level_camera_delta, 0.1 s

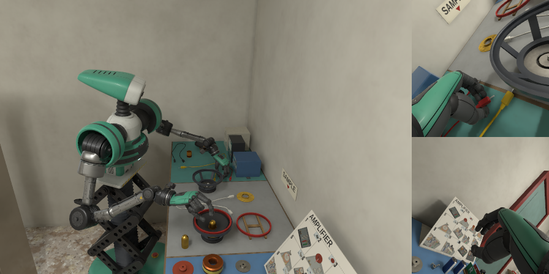R 16 649 822, 69 63 -36, 64 -76 -10, 29, tips 15 25 124, 23 68 125, 6 69 126, -10 40 66, -21 39 59. L 115 870 1477, 1 100 -7, -84 5 54, 18, tips 14 -28 125, 24 -62 125, 6 -59 125, -10 -40 66, -21 -39 59. Base. Camera 886, 1 38 92, 100 -2 0

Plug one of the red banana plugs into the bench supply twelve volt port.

R501500500500500500501t500500500i500500500m500500500l500500500 L501503500500500500482t501493500i500505500m500505500r500500500l500500499 B500500500
